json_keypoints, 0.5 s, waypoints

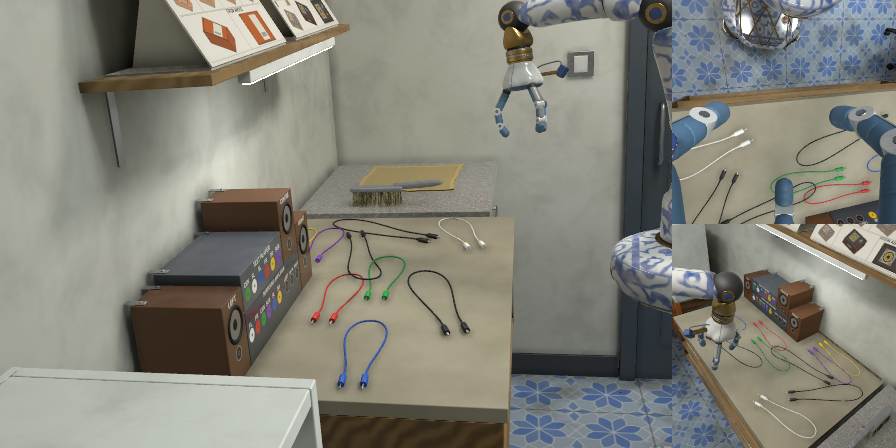R 418 -41 319, -13 18 -97, 44 89 11, 91, tips 0 -59 147, 44 25 147, -44 25 147. Base. Camera 201 1763 687, 35 -89 -30, -94 -34 -8
{"arm": {"points": [433.6, -63.1, 435.7, 393.6, -90.6, 312.8, 441.9, 8.5, 324.9], "thumb": [0.0, -58.5, 146.7], "index": [44.1, 25.5, 146.8], "middle": [-44.1, 25.5, 146.8]}, "base": [0.0, 0.0, 0.000]}

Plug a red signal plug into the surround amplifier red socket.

{"arm": {"points": [518.5, 17.3, 405.3, 481.6, 44.6, 288.7, 535.8, 89.1, 304.1], "thumb": [0.0, -40.7, 142.2], "index": [24.2, 13.6, 132.7], "middle": [-24.2, 13.6, 132.7]}}
